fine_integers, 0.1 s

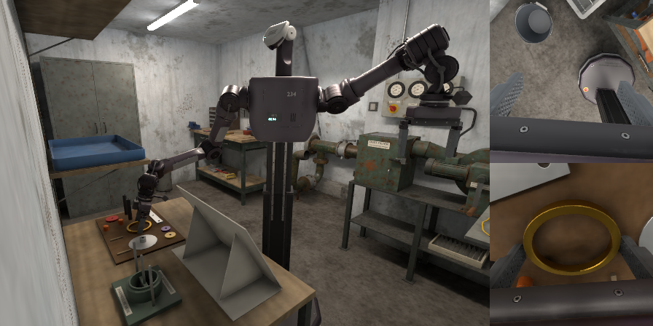R 243 -630 845, 17 -25 -96, 83 55 0, 110. L 500 375 1266, 0 0 -100, 0 -100 0, 110. Base. Camera 1223 -33 1410, -96 -11 -25, -12 99 0
24291,-63032,84470,13561,25274,-2025,11000,49972,37483,126622,31409,-5,-36,11000,0,0,0

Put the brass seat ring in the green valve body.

24302,-62985,84406,13568,25273,-2022,7000,49928,37523,126633,31398,-3,-23,11000,-15,4,0
